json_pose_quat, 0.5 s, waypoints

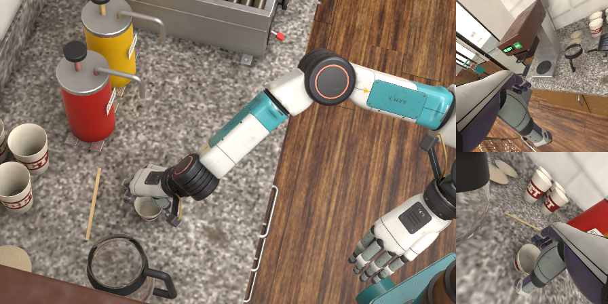R 667 -470 41, 0 0 -100, 58 -81 0, 84, tips 15 -2 122, 21 96 121, 4 98 123, -12 97 120, -29 99 100. L 448 -51 431, 0 0 -100, -100 0 0, 93, tips 15 10 122, 21 -103 119, 4 -105 123, -13 -106 119, -28 -102 98. Camera 966 190 1556, -30 -40 -87, -86 51 6
{"right": {"position": [0.667, -0.470, 0.041], "rotation": [0.002, -0.952, -0.307, 0.002], "gripper": 0.084, "thumb": [0.015, -0.002, 0.122], "index": [0.021, 0.096, 0.121], "middle": [0.004, 0.098, 0.123], "ring": [-0.012, 0.097, 0.120], "little": [-0.029, 0.099, 0.100]}, "left": {"position": [0.448, -0.051, 0.431], "rotation": [0.000, 0.708, -0.707, 0.000], "gripper": 0.093, "thumb": [0.015, 0.010, 0.122], "index": [0.021, -0.103, 0.119], "middle": [0.004, -0.105, 0.123], "ring": [-0.013, -0.106, 0.119], "little": [-0.028, -0.102, 0.098]}}

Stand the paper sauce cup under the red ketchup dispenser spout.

{"right": {"position": [0.668, -0.471, 0.034], "rotation": [0.001, -0.952, -0.308, 0.001], "gripper": 0.073, "thumb": [0.015, 0.003, 0.122], "index": [0.021, 0.081, 0.123], "middle": [0.004, 0.093, 0.123], "ring": [-0.012, 0.093, 0.120], "little": [-0.029, 0.095, 0.102]}, "left": {"position": [0.448, -0.051, 0.432]}}
